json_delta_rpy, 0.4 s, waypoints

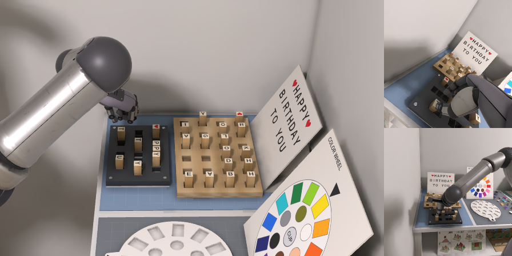R 466 -4 73, 14 20 -97, 78 -62 -2, 12, tips 13 22 104, 13 57 106, 6 37 60, -8 34 53. Base. Camera -194 -986 927, 53 60 -60, 77 -64 4

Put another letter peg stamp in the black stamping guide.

{"arm": {"position": {"x": 123.5, "y": -79.7, "z": 5.5}, "rotation": {"roll": -7.6, "pitch": 5.0, "yaw": 0.7}, "grip": 0.18, "thumb": {"thumb_x": -0.1, "thumb_y": -1.5, "thumb_z": 0.3}, "index": {"index_x": -0.2, "index_y": 1.7, "index_z": 0.2}, "middle": {"middle_x": 0.0, "middle_y": 0.1, "middle_z": 1.6}, "ring": {"ring_x": 0.0, "ring_y": 0.2, "ring_z": 1.8}}, "base": {"forward": 0.1, "left": 0.0, "turn_left": 0.0}}
